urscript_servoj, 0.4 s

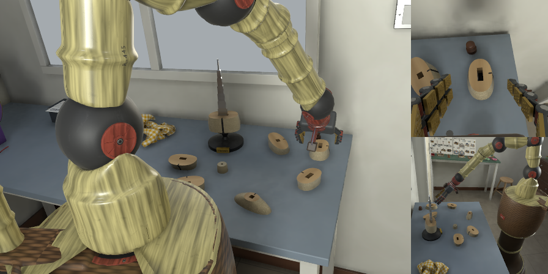R joints 41 14 83 47 95 21 -115, 635 -389 86, 67 -11 -74, -22 -97 -5, 93. Torso joints 300. Base. Camera -430 -268 692, 86 20 -48, 16 -98 -11
servoj([0.7100, 0.2358, 1.4546, 0.8142, 1.6534, 0.3626, -2.0028])
rq_move(75)
set_torso([0.300])
set_base([0.000, 0.000, 0.0000])

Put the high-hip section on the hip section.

servoj([0.6963, 0.3667, 1.4126, 0.7237, 1.6446, 0.3664, -1.9993])
